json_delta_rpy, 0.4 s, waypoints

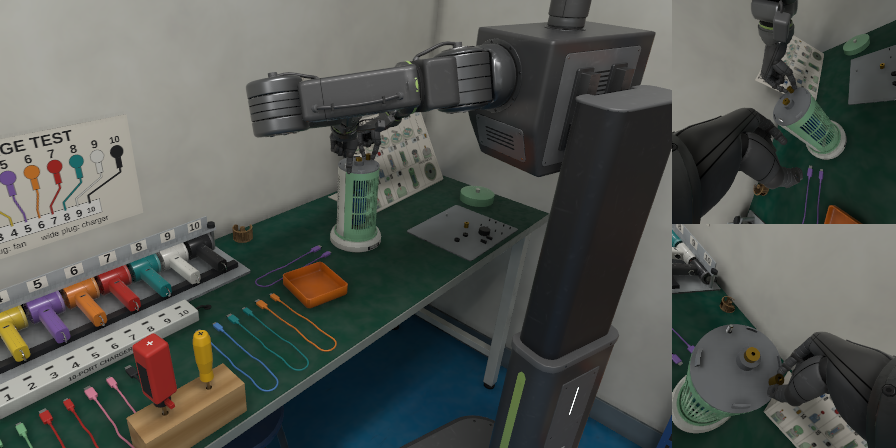R 561 62 1055, 0 2 -100, 89 45 1, 9, tips 13 23 105, 13 52 106, 6 37 64, -8 35 56, -18 34 50. L 430 204 1096, 0 -2 -100, -86 50 -1, 23, tips 13 -15 104, 13 -64 105, 6 -37 62, -8 -33 55, -18 -33 50. Base. Camera -588 836 1582, 76 -45 -48, -50 -87 2

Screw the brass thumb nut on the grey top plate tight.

{"right": {"position": {"x": -0.2, "y": 0.2, "z": 0.5}, "rotation": {"roll": -0.9, "pitch": 0.1, "yaw": -0.2}, "grip": 0.03, "thumb": {"thumb_x": -12.0, "thumb_y": 5.4, "thumb_z": 0.1}, "index": {"index_x": 11.7, "index_y": -5.3, "index_z": 0.1}, "ring": {"ring_x": 0.0, "ring_y": 0.0, "ring_z": 0.1}, "little": {"little_x": 0.4, "little_y": 0.0, "little_z": -0.8}}, "left": {"position": {"x": 0.1, "y": 0.3, "z": -0.1}, "rotation": {"roll": 0.0, "pitch": -0.4, "yaw": 0.5}, "thumb": {"thumb_x": -0.1, "thumb_y": -0.2, "thumb_z": 0.0}, "index": {"index_x": 0.0, "index_y": -0.4, "index_z": -0.2}, "middle": {"middle_x": 0.0, "middle_y": -0.3, "middle_z": -0.3}, "ring": {"ring_x": 0.0, "ring_y": 0.1, "ring_z": 0.0}, "little": {"little_x": 0.5, "little_y": 0.1, "little_z": -0.5}}, "base": {"forward": -0.1, "left": -0.1, "turn_left": 0.0}}
